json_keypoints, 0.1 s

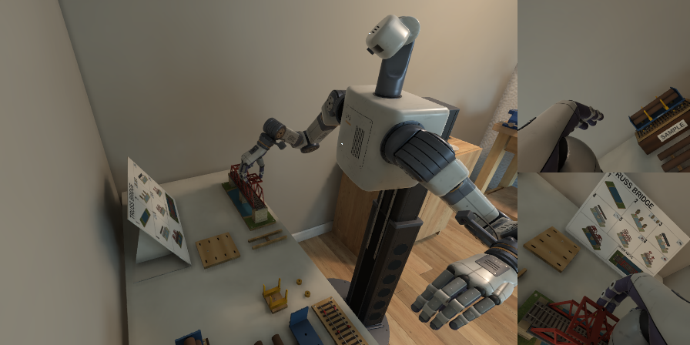R 419 -229 182, 0 -1 -100, 97 24 0, 50, tips 15 9 125, 24 75 126, 6 74 125, -10 42 56, -22 42 51. L 208 498 328, 56 14 -82, -79 -21 -58, 96, tips 15 12 123, 21 -106 124, 4 -106 125, -13 -107 122, -28 -104 102. Base. Camera 568 729 778, -16 -85 -51, -98 18 1
{"right": {"points": [419.6, -228.5, 301.9, 385.2, -237.8, 182.1, 453.3, -220.7, 181.7], "thumb": [14.6, 9.4, 124.5], "index": [23.5, 75.4, 125.8], "middle": [6.2, 73.8, 125.1], "ring": [-10.4, 42.1, 55.8], "little": [-22.1, 42.1, 50.8]}, "left": {"points": [141.4, 481.3, 426.2, 162.6, 486.2, 294.7, 254.3, 510.1, 361.6], "thumb": [15.0, 12.0, 123.1], "index": [21.1, -105.7, 124.2], "middle": [4.0, -106.2, 125.3], "ring": [-12.6, -106.9, 121.5], "little": [-28.1, -104.4, 102.2]}, "base": [0.0, 0.0, 0.000]}

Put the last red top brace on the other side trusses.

{"right": {"points": [420.7, -232.1, 286.9, 393.5, -241.1, 167.1, 447.3, -227.6, 166.7], "thumb": [16.0, 23.7, 123.5], "index": [22.8, 67.3, 124.7], "middle": [5.7, 66.7, 123.3], "ring": [-10.6, 42.4, 55.6], "little": [-21.7, 42.1, 50.6]}, "left": {"points": [141.6, 481.7, 426.1, 162.7, 486.7, 294.6, 254.5, 510.7, 361.4]}, "base": [0.1, -0.2, 0.000]}
